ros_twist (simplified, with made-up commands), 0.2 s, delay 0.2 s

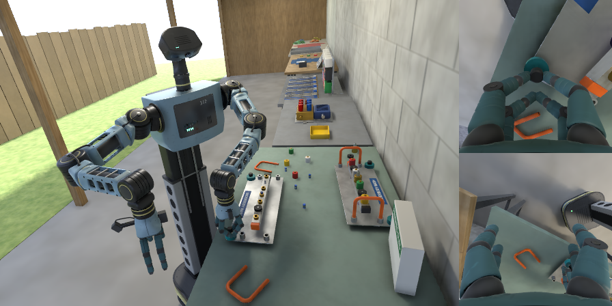R 459 -417 1030, 0 1 -100, -91 42 0, 112, tips 18 -65 131, 19 65 131, -19 65 131, -19 -65 131. L 431 -135 900, -1 0 -100, 40 92 0, 14, tips 19 16 130, 19 -14 130, -19 -4 128, -19 6 128. Base. Camera 1120 -601 1607, -73 54 -43, 63 76 -12

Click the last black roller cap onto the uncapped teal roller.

right_twist: {linear: {x: 0.000, y: 0.000, z: 0.000}, angular: {x: 0.00, y: 0.00, z: 0.00}}
right_gripper: {position: 0.112}
right_thumb: {thumb_x: 0.000, thumb_y: 0.000, thumb_z: 0.000}
right_index: {index_x: 0.000, index_y: 0.000, index_z: 0.000}
right_middle: {middle_x: 0.000, middle_y: 0.000, middle_z: 0.000}
right_ring: {ring_x: 0.000, ring_y: 0.000, ring_z: 0.000}
left_twist: {linear: {x: 0.000, y: 0.000, z: 0.000}, angular: {x: -0.03, y: -0.04, z: 0.00}}
left_gripper: {position: 0.000}
left_thumb: {thumb_x: 0.000, thumb_y: 0.000, thumb_z: 0.000}
left_index: {index_x: 0.000, index_y: 0.000, index_z: 0.000}
left_middle: {middle_x: 0.000, middle_y: 0.000, middle_z: 0.000}
left_ring: {ring_x: 0.000, ring_y: 0.000, ring_z: 0.000}
cmd_vel: {linear: {x: 0.000, y: 0.000}, angular: {z: 0.00}}
